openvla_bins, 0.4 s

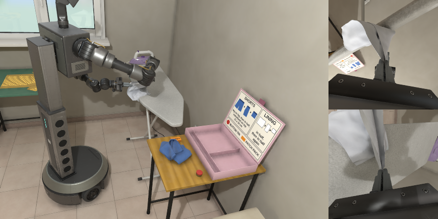R -120 -235 2004, -4 41 91, -36 -86 37, 2. L -277 -204 1974, 96 1 28, -8 -96 28, 2. Base. Camera 1049, 9 -84 -53

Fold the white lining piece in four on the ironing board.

131 144 125 141 124 136 9 129 140 126 169 132 143 0 128 128 128
